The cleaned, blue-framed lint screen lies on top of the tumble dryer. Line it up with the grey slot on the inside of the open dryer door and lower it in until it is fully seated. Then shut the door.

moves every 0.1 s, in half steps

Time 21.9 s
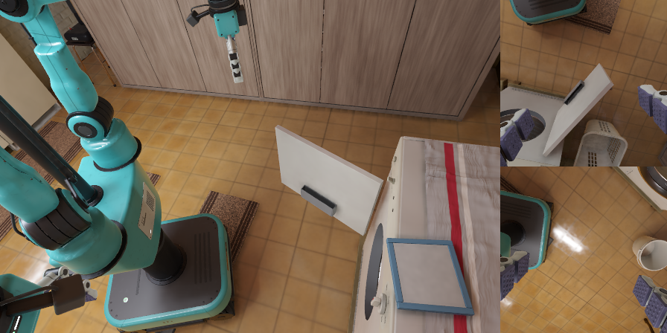C550 R431600262500600500512500401116e359544340 L476611426500600500487500599116e367544419

R497500496 L499498497
R498500495 L500500491501502498500
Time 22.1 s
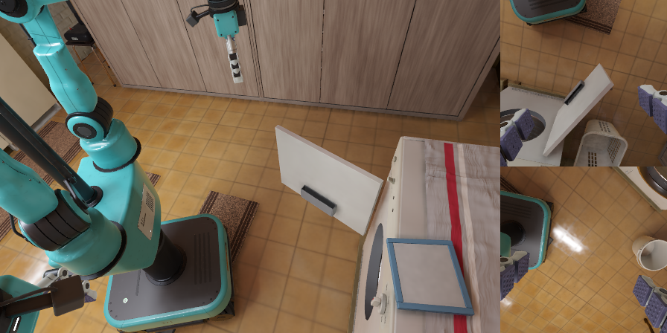C550 R431600261500600500513500401116e358544340 L475611426500600500487500599116e367544418

R498500499 L505504485504506495495
L514510476507510490500
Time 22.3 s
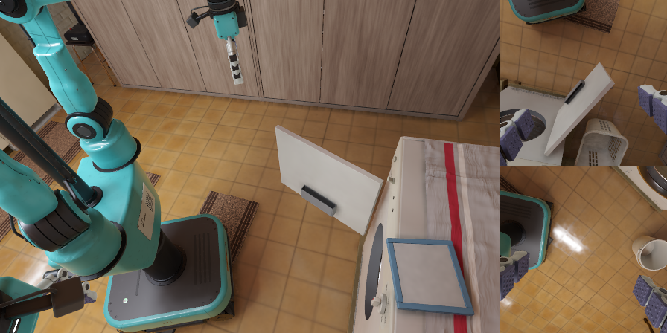C550 R431600262500600500512500401116e358544339 L476612425501600501489499599114e367544418

L520514463512516484491
L527520449517522479500
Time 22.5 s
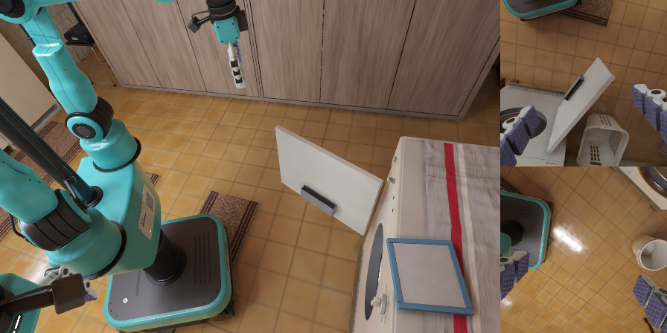C550 R431600262500600500512500401116e358544340 L478613422505600504493497600107e366544418

L533524436521526475495
L538528427523530471500
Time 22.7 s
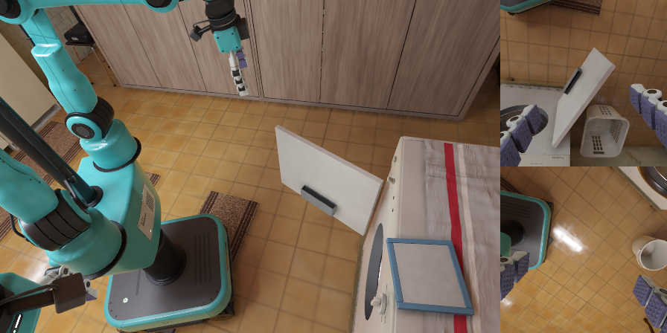C550 R431600262500600500512500401116e358544340 L481616418512599509500491600102e365544418

L540530422524532469495
L541532420522532468500
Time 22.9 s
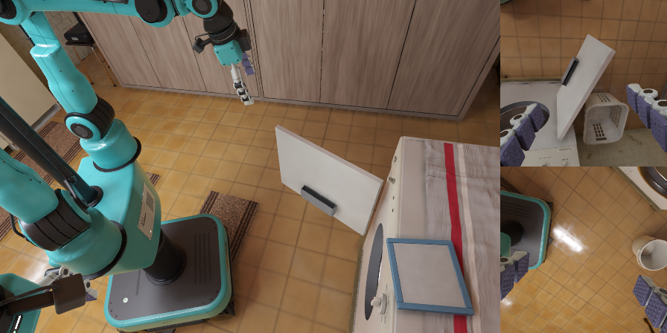C550 R431600262500600500512500401116e358544340 L484618412522597514508484598097e364544417

L541532420522532468495
L541532420524532469500
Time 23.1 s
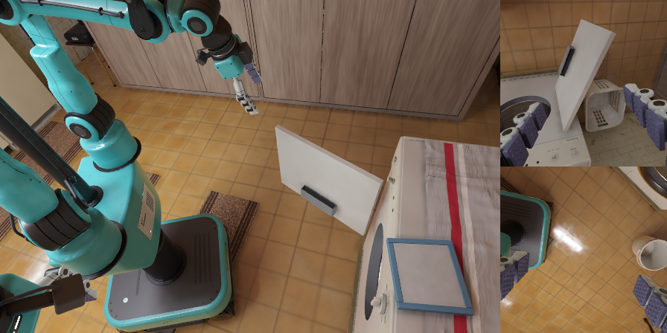C550 R431600262500600500512500401116e358544340 L488621406531593518514477596092e364544416

L541530420524534469496
L542530418524534469500
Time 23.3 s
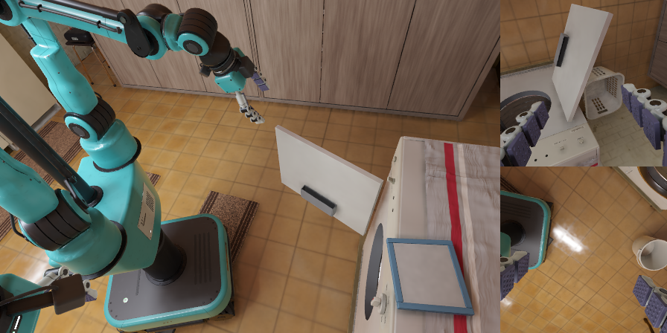C550 R431600262500600500512500401116e358544340 L491624399540589521521468593088e365544416

L544530419524534469495
L542530418524534469500
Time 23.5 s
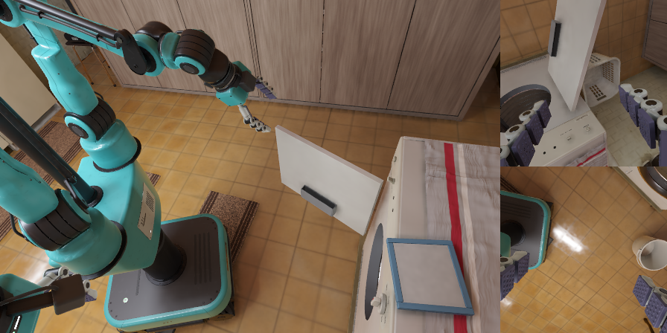C550 R431600262500600500512500401116e358544340 L495626393550584523526460588083e366544414

L542532418524534469495
L541532420522534468500
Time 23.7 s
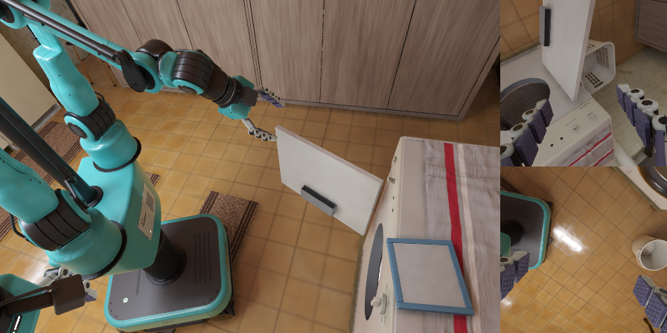C550 R431600262500600500512500401116e358544340 L498628389556579523530454584078e369544413

L541530420522534468495
L541530420522532468500
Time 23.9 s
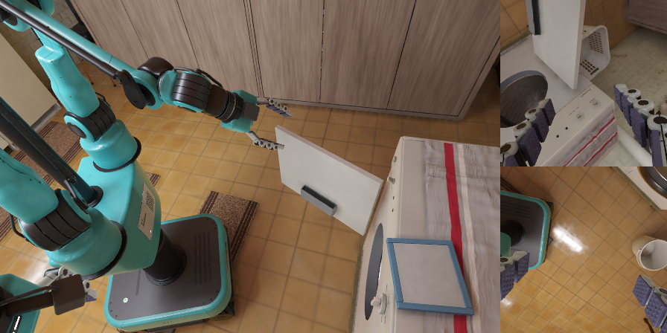C550 R431600262500600500512500401116e358544340 L501631382565572523533446578074e372545410

L540530417524532469496
L540530417524532469500
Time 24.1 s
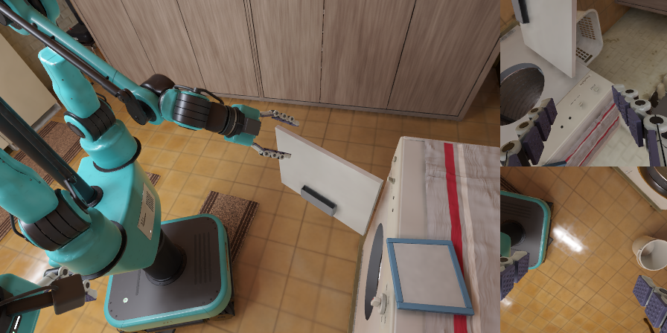C550 R431600262500600500512500401116e358544340 L506634375575563521534437569069e376546407

L540530417524534469495
L540530417524534469500
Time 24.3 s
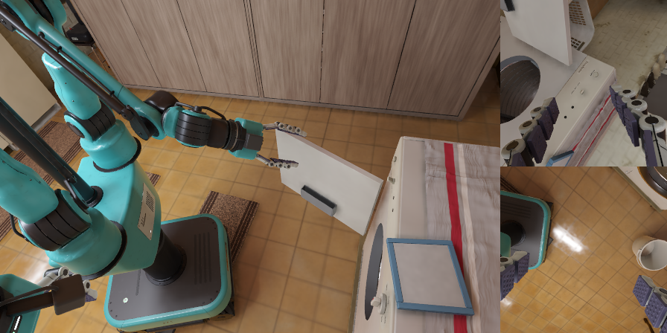C550 R431600262500600500512500401116e358544340 L509637368581555518535429562064e380548403

L540530417524534469495
L540532417524534469500
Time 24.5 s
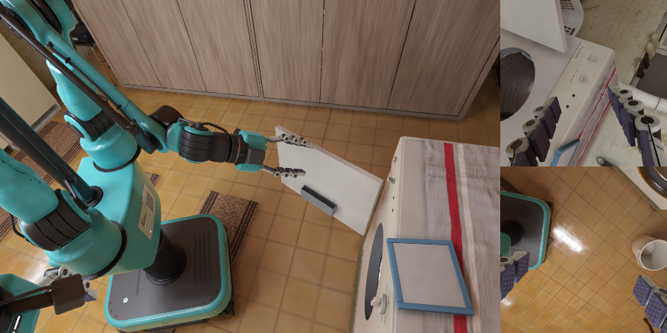C550 R431600262500600500512500401116e358544340 L513639362587547513534422553059e385550399

L540532417524534469495
L539532419524534469500
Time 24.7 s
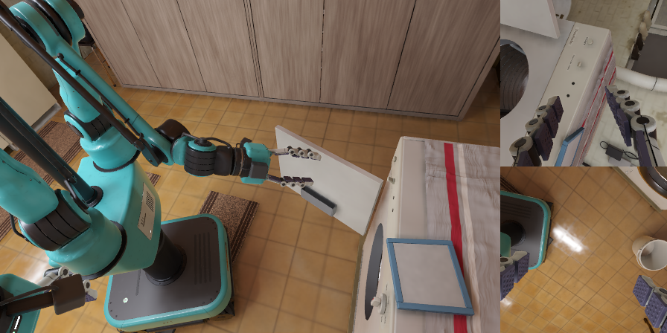C550 R431600262500600500512500401116e358544340 L516642355592539508531416545054e390553395

L539530419524532469496
L539530419524532469500
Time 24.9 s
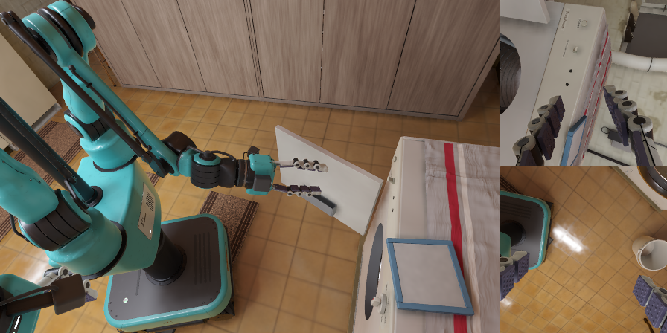C550 R431600262500600500512500401116e358544340 L519644351595532503529412539050e396557390

L540532417526532470495
L539532416526534470500
